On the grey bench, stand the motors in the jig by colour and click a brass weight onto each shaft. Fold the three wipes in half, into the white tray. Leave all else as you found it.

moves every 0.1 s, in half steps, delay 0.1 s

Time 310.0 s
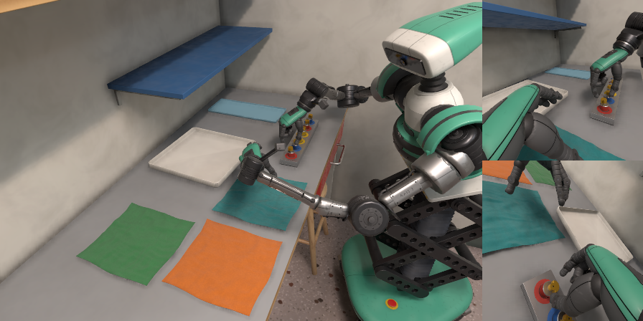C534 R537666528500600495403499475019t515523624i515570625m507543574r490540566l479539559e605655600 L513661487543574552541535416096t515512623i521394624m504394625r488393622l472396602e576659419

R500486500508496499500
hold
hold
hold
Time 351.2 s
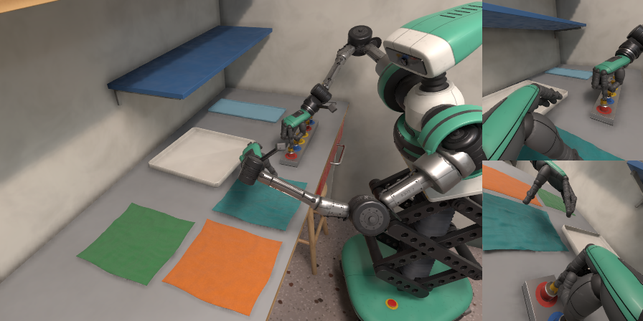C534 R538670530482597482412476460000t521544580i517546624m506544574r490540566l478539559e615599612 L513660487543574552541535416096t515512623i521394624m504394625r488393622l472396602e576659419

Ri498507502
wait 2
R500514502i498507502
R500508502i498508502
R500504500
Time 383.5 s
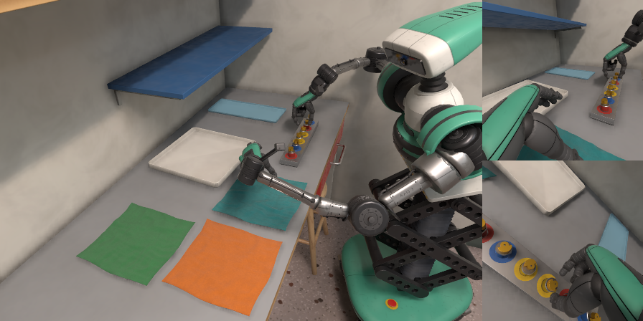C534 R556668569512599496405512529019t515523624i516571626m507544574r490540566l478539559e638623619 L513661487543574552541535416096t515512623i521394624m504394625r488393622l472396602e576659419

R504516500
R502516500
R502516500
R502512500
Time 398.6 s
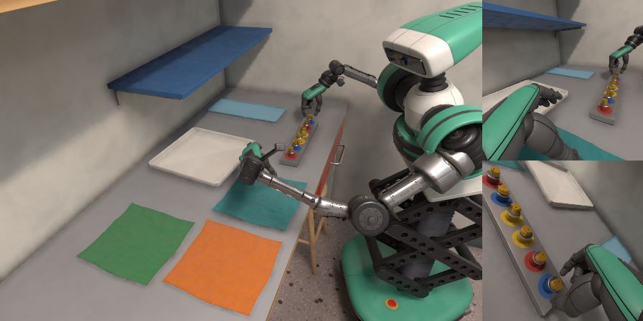C534 R568673597500600500401500487019t515523624i515571626m506543574r490540566l478539559e669656603 L513661487543574552541535416096t515512623i521394624m504394625r488393622l472396602e576659419

hold
Rt500504500i500494500
hold
Rt500504500i500494500
Rt500504500i500494500
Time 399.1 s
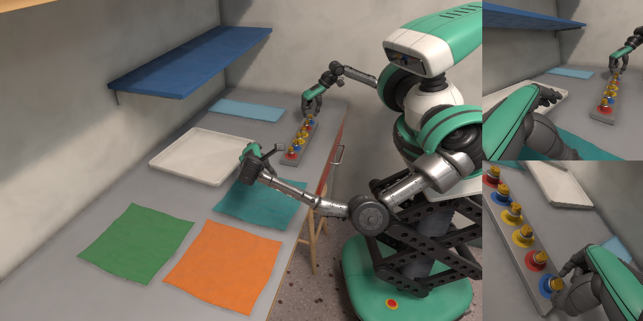C534 R568673597500600500401500487013t515526624i515566626m506543574r490540566l478539559e669656603 L513661487543574552541535416096t515512623i521394624m504394625r488393622l472396602e576659419

Ri501494500
Rt500503500i501494500
Rt500504500i501495500
Rt500502500i500496499
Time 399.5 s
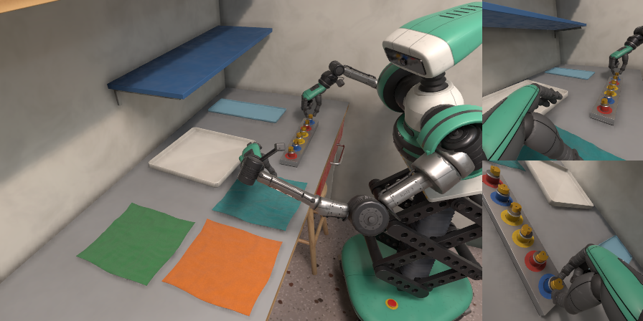C534 R568673597500600500401500487008t515529624i516561626m506543574r490540566l478539559e669656603 L513661487543574552541535416096t515512623i521394624m504394625r488393622l472396602e576659419

Rt501506498i501492497m500500498r500500498l501500499
Rt501510497i502489496m500500497r500500497l501500497
Rm500500497
Rt501512497i502489497m500500497r500500497
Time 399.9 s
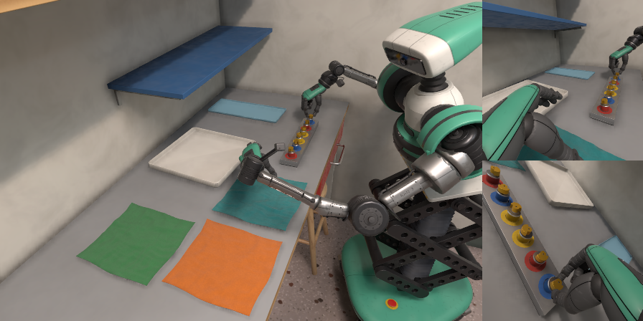C534 R568673597500600500401500487007t515530624i516559625m506544572r490540564l479539557e669656603 L513661487543574552541535416096t515512623i521394624m504394625r488393622l472396602e576659419

Rm500500497r500500497l501500498
Rt501512497i501488496m500500497l501500498
Rm500500497r500500497l500500498
Rt501512497m500500497l500500498
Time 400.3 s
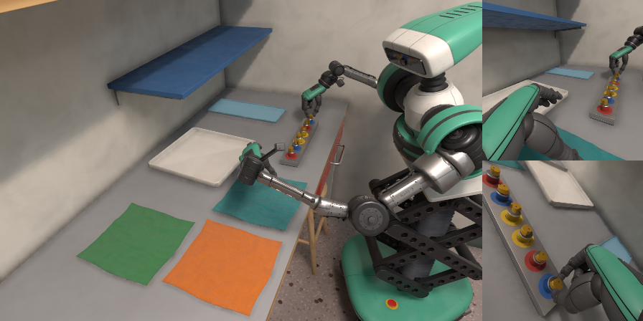C534 R568673597500600500401500487006t515530624i516559626m506544568r490540561l479540555e669656603 L513661487543574552541535416096t515512623i521394624m504394625r488393622l472396602e576659419

Rm500500497r500501497l500500498
R502498498500502498500t501513496i502487495m500500497l500501498
Rm500500497r500501498
R502496500m500501498l500501499
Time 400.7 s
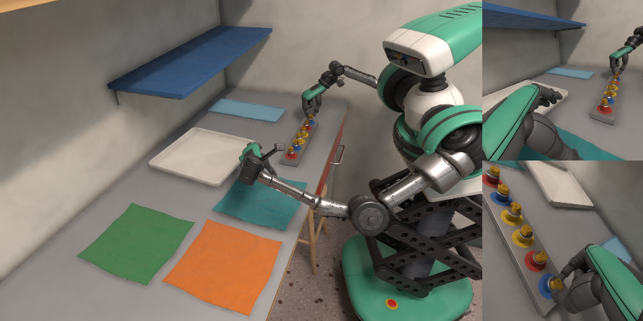C534 R568673597500600500401500487006t515530624i516559626m507544565r490541558l479540552e669656603 L513661487543574552541535416096t515512623i521394624m504394625r488393622l472396602e576659419

Rt501514496m500501498r500501499l500501499
Ri502486495
R500496500r499501499l500501499
Rr499501499
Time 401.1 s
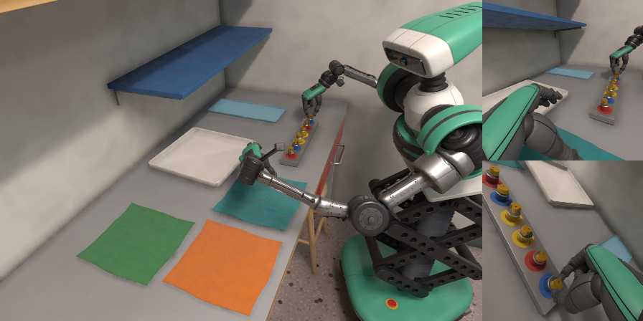C534 R568673597500600500401500488006t515530624i516559625m507545563r490542557l478541551e669656603 L513661487543574552541535416096t515512623i521394624m504394625r488393622l472396602e576659419

hold
hold
R502500500
R502502500500498502500
hold
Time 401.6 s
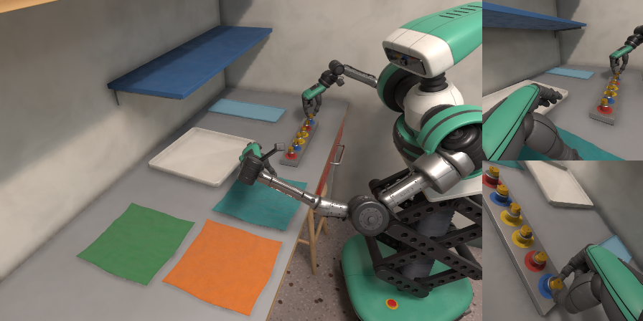C534 R568673597500600500401500487006t515530624i516559625m507545562r490542556l478542551e669656603 L513661487543574552541535416096t515512623i521394624m504394625r488393622l472396602e576659419

R500502498
R500502498
R500502500
hold
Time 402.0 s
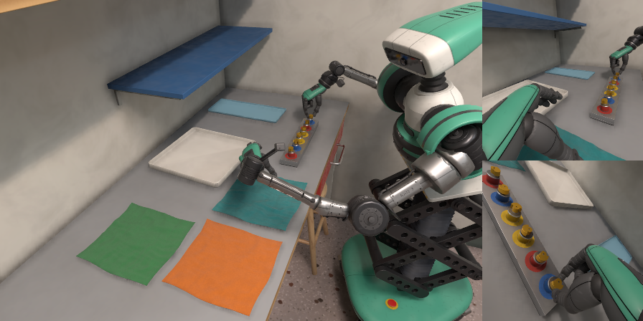C534 R568673597499600500401500487006t515530624i516559625m507545562r490542556l478542551e669656603 L513661487543574552541535416096t515512623i521394624m504394625r488393622l472396602e576659419

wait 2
R502502500t501507498i501493498
R502502500498500498500t501500500i500499500
Rt500499500i500501500
R500502500t500498500i500501500
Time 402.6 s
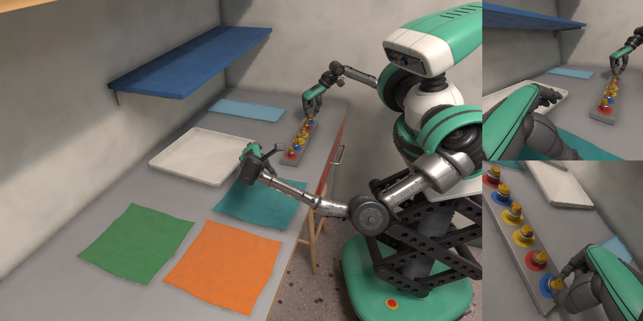C534 R568673597500600499401500487008t515529624i515560626m507545562r490542556l478542551e669656603 L513661487543574552541535416096t515512623i521394624m504394625r488393622l472396602e576659419

Rt500498500i500502500
Rt500497500i500502500
Rt500493500i499511499m500499504r500500503l500499503
Rt500495500i499509499r500499504
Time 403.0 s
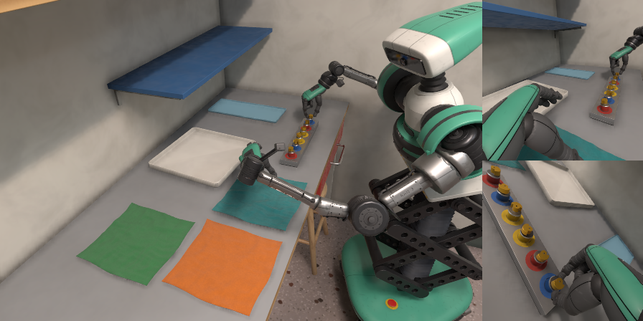C534 R568674597500600499401500487014t515526624i515564626m507545563r490542557l478542551e669656603 L513661487543574552541535416096t515512623i521394624m504394625r488393622l472396602e576659419

Rt500497500m500499508r501497504l501498506
R500494500m500499507r500499505l500499503
R500490500m500500506l500500503
R500482498502502500500m500500502r500500504l500500502
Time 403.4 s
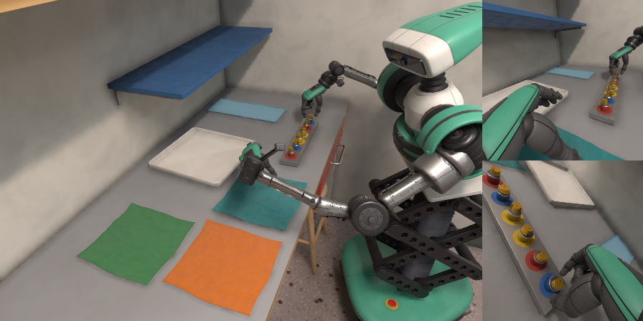C534 R568673597500600499401500487020t515522624i515571625m507543572r490541563l478540556e669656603 L513661487543574552541535416096t515512623i521394624m504394625r488393622l472396602e576659419

R500474498m500500502r500500502
R500464500r500500502
R500456500l501500501
R500452500r500500501
